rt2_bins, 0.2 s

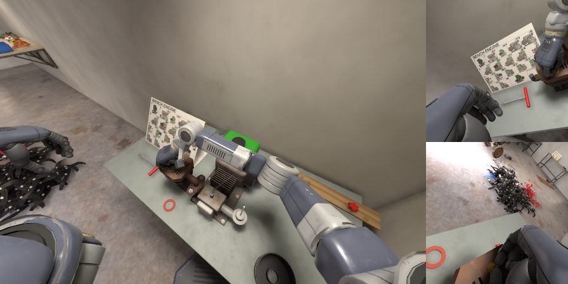R 433 222 187, 0 0 -100, -6 100 0, 0, tips 18 35 106, 19 56 107, 7 44 73, -10 40 65, -21 39 59. L 297 436 412, 0 -1 -100, -99 17 0, 35, tips 15 -22 124, 21 -72 126, 4 -72 125, -13 -73 121, -28 -74 110. Base. Head 5 47. Camera 113 10 721, 68 5 -73, 8 -100 0

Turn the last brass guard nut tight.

0 127 127 127 127 128 69 255 129 129 127 129 127 127 128 128 127 128 128 127 128 128 127 128 128 128 128 128 128 161 128 128 128 128 128 128 128 128 128 128 128 128 128 128 128 128 128 128 128 128
